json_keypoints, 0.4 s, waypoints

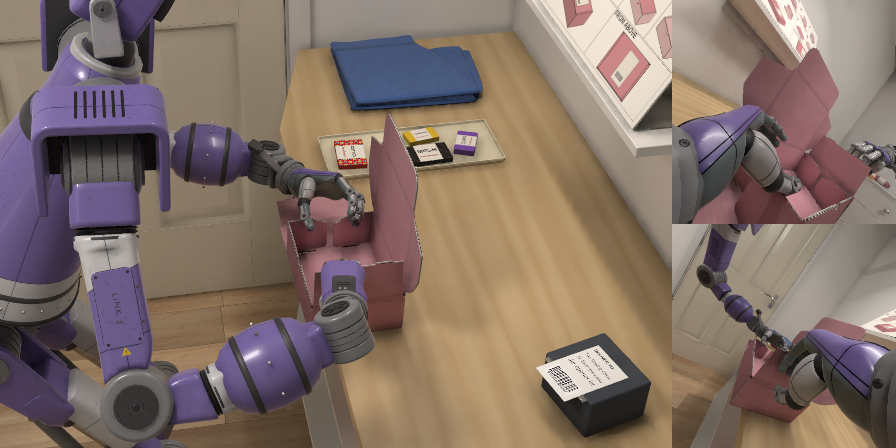R 382 -165 875, 10 50 -86, 17 84 51, 24, tips 16 31 122, 21 68 125, 4 72 125, -12 75 122. L 421 89 839, -4 -98 -18, -95 10 -29, 60, tips 15 -10 124, 22 -85 125, 4 -84 126, -13 -85 122. Base. Camera 143 -1427 2023, 15 78 -61, 98 -18 0
{"right": {"points": [369.4, -225.4, 978.1, 378.1, -183.9, 863.7, 385.4, -147.0, 886.0], "thumb": [15.8, 31.4, 122.2], "index": [21.1, 68.4, 124.6], "middle": [4.0, 71.7, 124.9], "ring": [-12.4, 74.9, 121.6]}, "left": {"points": [426.5, 206.7, 860.3, 383.3, 92.6, 827.3, 459.2, 85.0, 850.2], "thumb": [15.1, -9.5, 124.5], "index": [21.5, -84.7, 125.3], "middle": [3.6, -83.6, 125.6], "ring": [-12.5, -84.6, 121.5]}, "base": [0.0, 0.0, 0.000]}

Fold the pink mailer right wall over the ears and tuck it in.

{"right": {"points": [381.4, -162.9, 994.0, 381.9, -155.7, 870.4, 385.9, -97.1, 889.1], "thumb": [14.8, 19.9, 124.0], "index": [21.1, 75.3, 125.1], "middle": [3.9, 76.7, 125.6], "ring": [-12.5, 74.7, 121.6]}, "left": {"points": [427.7, 207.4, 852.1, 383.7, 93.0, 820.4, 460.7, 85.6, 842.3], "thumb": [8.5, -8.8, 124.2], "index": [21.5, -85.3, 125.3], "middle": [3.6, -83.8, 125.6], "ring": [-17.0, -83.0, 121.3]}, "base": [0.1, 0.0, 0.000]}
